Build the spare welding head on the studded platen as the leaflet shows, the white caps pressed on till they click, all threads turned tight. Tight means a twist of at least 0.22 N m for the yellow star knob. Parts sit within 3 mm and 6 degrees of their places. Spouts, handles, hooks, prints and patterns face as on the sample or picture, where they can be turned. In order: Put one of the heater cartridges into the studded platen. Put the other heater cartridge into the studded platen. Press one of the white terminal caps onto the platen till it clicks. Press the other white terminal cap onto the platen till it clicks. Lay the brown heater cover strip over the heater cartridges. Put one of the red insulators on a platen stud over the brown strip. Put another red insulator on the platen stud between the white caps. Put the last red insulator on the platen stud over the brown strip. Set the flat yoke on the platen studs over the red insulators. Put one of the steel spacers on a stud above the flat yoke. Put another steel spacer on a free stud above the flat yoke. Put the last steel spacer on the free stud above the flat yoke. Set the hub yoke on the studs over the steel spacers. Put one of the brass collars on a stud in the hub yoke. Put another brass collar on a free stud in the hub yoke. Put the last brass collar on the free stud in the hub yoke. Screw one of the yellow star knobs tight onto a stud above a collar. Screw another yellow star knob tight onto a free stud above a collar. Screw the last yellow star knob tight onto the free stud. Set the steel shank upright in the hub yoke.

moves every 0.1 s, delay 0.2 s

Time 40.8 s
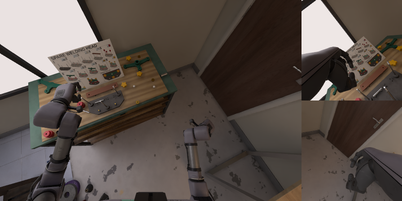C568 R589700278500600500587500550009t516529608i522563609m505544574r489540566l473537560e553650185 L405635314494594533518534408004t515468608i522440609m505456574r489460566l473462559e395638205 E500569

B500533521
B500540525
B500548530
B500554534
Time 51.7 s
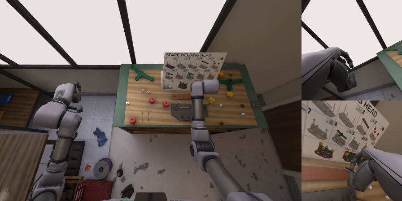C568 R588677335499599487547512587000t516536609i522555610m505545564r488542557l472540552e564643241 L409634313493594533519534408004t515468608i522440609m505456574r489460566l473462559e401637205 E500569

R499532458497486501500
R499537462497486502500
R499538476498491502500
R500534491499496501500
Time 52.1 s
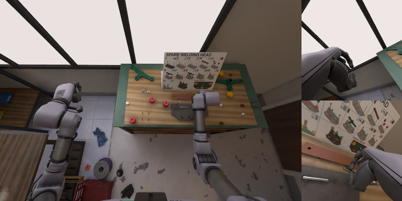C568 R588690319500599483530516594000t516536609i522555610m505545564r488542557l472540552e568648225 L409634313493594533519534408004t515468608i522440609m505456574r489460566l473462559e401637205 E500569

R500524499
R500516500
R500507500
hold
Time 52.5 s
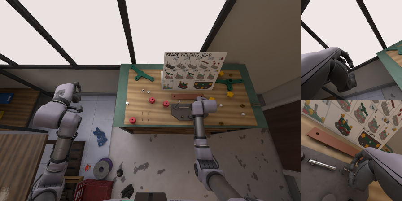C568 R588700316499598482527518595000t516536609i522555610m505545564r488542557l472540552e568649222 L409634313493594533519534408004t515468608i522440609m505456574r489460566l473462559e401637205 E500569

hold
hold
R500500500
hold
hold
R499500501
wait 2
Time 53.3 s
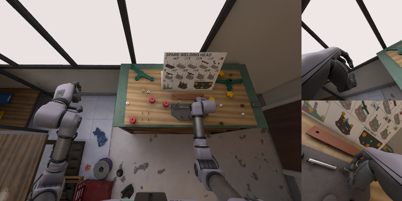C568 R588701316499598482527518595000t516536609i522555610m505545564r488542557l472540552e568649222 L409634313493594533519534408004t515468608i522440609m505456574r489460566l473462559e401637205 E500569

hold
R500500500500498499500
R500501500500496498500
R500503500500493497500
R500504500499491496500
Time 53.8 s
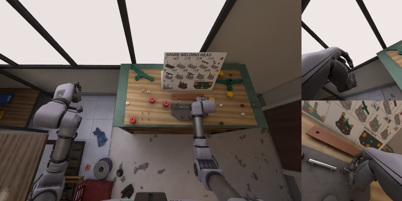C568 R587701317501598482525517595000t516536609i522555610m505545564r488542557l472540552e568649222 L409634313493594533519534408004t515468608i522440609m505456574r489460566l473462559e401637205 E500569

R500506500499492497500
R500506500500494498500
R500506500500497499500
R500506500
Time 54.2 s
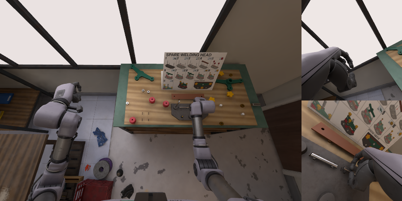C568 R588703317507598482516517597000t516536609i522555610m505545564r488542557l472540552e567649222 L408634313493594533519534408004t515468608i522440609m505456574r489460566l473462559e401637205 E500569

hold
hold
hold
Rt501503499i500498499
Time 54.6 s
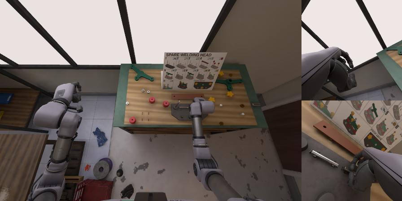C568 R588704317508598482514517598000t516535609i521554609m505545564r488542557l472540552e567649223 L409634313493594533519534408004t515468608i522440609m505456574r489460566l473462559e401637205 E500569

Rt500500501i500499500
Rt500499500i500501500
Rt500499500
Rt500499499i500502500
Ri500502500
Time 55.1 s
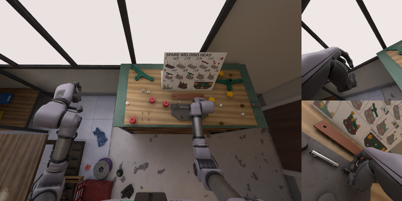C568 R588705317508598482514517597002t515533609i522555609m505545564r488542557l472540552e567649223 L409634313493594533519534408004t515468608i522440609m505456574r489460566l473462559e401637205 E500569

Rt500498500i500503500
Ri500502500
R500500500i500502500m500500501r500500501l500500501
Rt500501500i500502501m500499505r500499504l500499504
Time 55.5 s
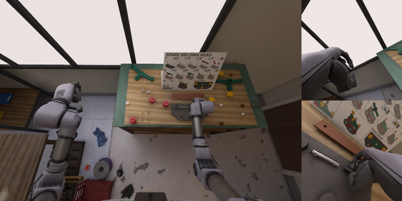C568 R588705317508598482514517597005t515531609i522558609m505545564r488542557l472540552e567649223 L409634313493594533519534408004t515468608i522440609m505456574r489460566l473462559e401637205 E500569

R500500499i500502501m500499507r500499505l500498505
R500499498m500499507r500499506l500498505
R500499498t500501500m500500505r500499505
Rm500500503l500500502
R500500499l500500501
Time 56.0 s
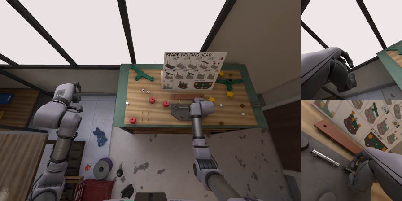C568 R588705316508598482514517597004t515532608i522559609m505543572r489541563l473538558e567649222 L409634313493594533519534408004t515468608i522440609m505456574r489460566l473462559e401637205 E500569

Rm500500501r500500501
hold
hold
hold
R500500499
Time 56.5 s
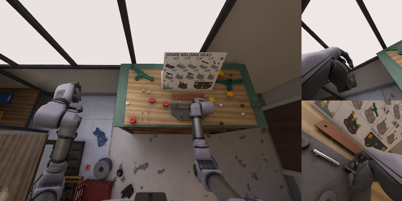C568 R588705316508598482514517597004t515533608i522560610m505544574r489540566l473538559e567649222 L409634313493594533519534408004t515468608i522440609m505456574r489460566l473462559e401637205 E500569

R500500498
hold
hold
R500499500
hold
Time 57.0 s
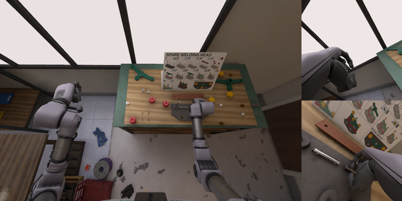C568 R588705315508598482514517597004t515533608i522560610m505544574r489540566l473538559e567649221 L409634313493594533519534408004t515468608i522440609m505456574r489460566l473462559e401637205 E500569

hold
R500494500
R501486502
R505476510
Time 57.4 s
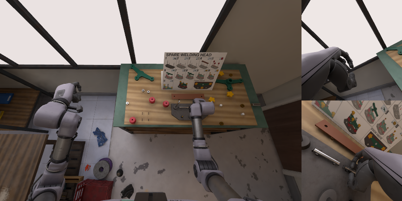C568 R588704315508598482514517597004t515533608i522560610m505544574r489540566l473538559e567649221 L409634313493594533519534408004t515468608i522440609m505456574r489460566l473462559e401637205 E500569

R511470521
R521469532
R529474538
R538480536
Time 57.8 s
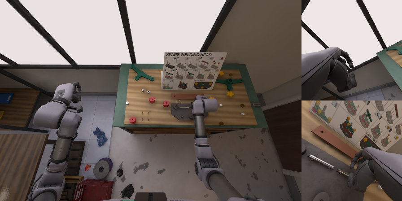C568 R591694321508598482514517598004t515533608i522560610m505544574r489540566l473538559e572647229 L408634313493594533519534408004t515468608i522440609m505456574r489460566l473462559e401637205 E500569

R544484530
R549488512
R552491496
R547495477
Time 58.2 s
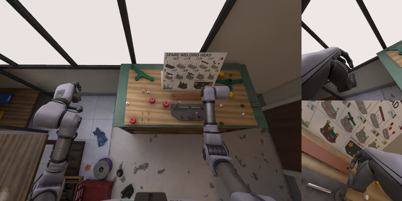C568 R606687334507598481514517597004t515533608i522560610m505544574r489540566l473538559e584639241 L408634313493594533519534408004t515468608i522440609m505456574r489460566l473462559e401637205 E500569

R538498467
R527500467
R516500476
R507500488
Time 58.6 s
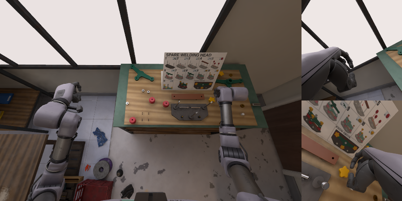C568 R625685325508598482514517597004t515533608i522560610m505544574r489540566l473538559e599637230 L409634313493594533519534408004t515468608i522440609m505456574r489460566l473462559e401637205 E500569

R502500496
hold
hold
Ri500501500
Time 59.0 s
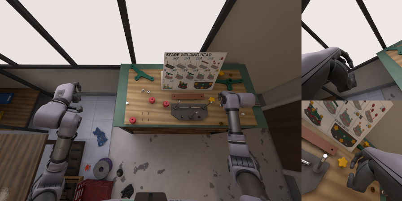C568 R627685320508598482514517597004t515533608i522560610m505544574r489540566l473538559e602637227 L409634313493594533519534408004t515468608i522440609m505456574r489460566l473462559e401637205 E500569

Rt500497504i500505506m500500504
Rt499485513i501519515m500505523
Rt500470516i503535516m500528544
Rt500464510i503535508m500552544
Rt501470502i502526499m500552527
Rm500538508
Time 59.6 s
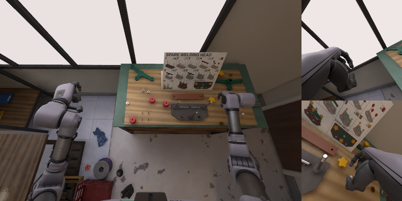C568 R627685320508598482514517597045t515512624i524588627m505556609r489540566l473538559e602637227 L409634313493594533519534408004t515468608i522440609m505456574r489460566l473462559e401637205 E500569

Rt500492499m500518501
hold
hold
Rm500501499
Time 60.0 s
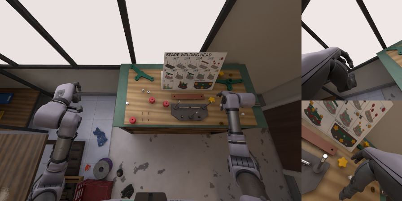C568 R627685320508598482514517597096t515488623i526605624m505605626r489540566l473538559e602637227 L409634313493594533519534408004t515468608i522440609m505456574r489460566l473462559e401637205 E500569

R501499500t500501500i499495501m500499499
R504494500501498500500t500504501i499491501m500495499
R508489500502495501500t500508501i499489501m500492500
R516494501504491503500t500510501i499489500m500490500
R523504502505487504500t500511501i499490500m500489501
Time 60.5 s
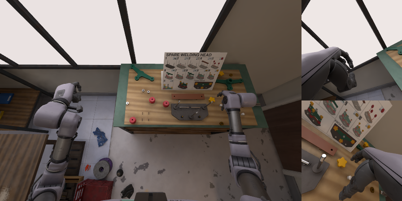C568 R629682321508598483511516598092t515492624i525597625m505602625r489540566l473538559e604635226 L408634313493594533519534408004t515468608i522440609m505456574r489460566l473462559e401637205 E500569

R525514502506485505500t500511500i499489500m500489500
R523519502507484505500t500511500i499489500m500489500
R521523501507484505500t500511500i499489500m500489500
R518524501507486504500t500511500i499489500m500489500
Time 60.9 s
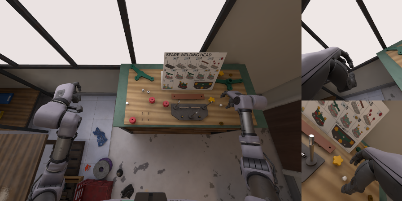C568 R638687322504600492491508599065t515506625i524583625m505588625r489540566l473538559e612630226 L409634313493594533519534408004t515468608i522440609m505456574r489460566l473462559e401637205 E500569

R512524500505490503500t500511500i499489500m500488500
R506521500503494501500t500510500i500495500m500489500
R502514500502497501500t500510500i500496500m500495500
Rt500503500i500498500m500495500
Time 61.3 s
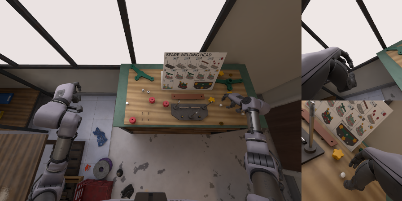C568 R643696322500600500475500597038t515519625i523570625m505574625r489540566l473538559e613627231 L409634313493594533519534408004t515468608i522440609m505456574r489460566l473462559e401637205 E500569

R500501500t500504500
Rt500502499i500497499
Rt500501500i500499500
R498503499t500501500
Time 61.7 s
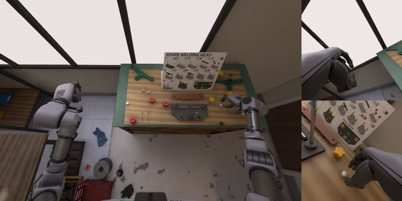C568 R643698322500600500475499597029t515524625i522568625m505569625r489540566l473538559e613627232 L409634313493594533519534408004t515468608i522440609m505456574r489460566l473462559e401637205 E500569

R496507499i500501500
R494514498
R495517499t500502500i500498500m500498500
R497515500t500505500i500496500m500495500
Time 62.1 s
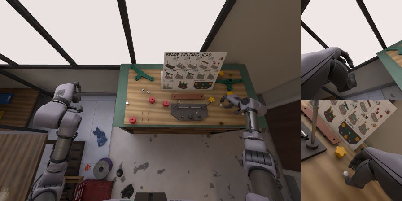C568 R642701322500600500475499597028t515525624i522568625m505569625r489540566l473538559e611628232 L408634313493594533519534408004t515468608i522440609m505456574r489460566l473462559e401637205 E500569

R499510500t500505500m500495500
Rt500505500i500495500m500495500
R500502500t500504500i500496500m500495500
Rt500504500i500496500m500495500
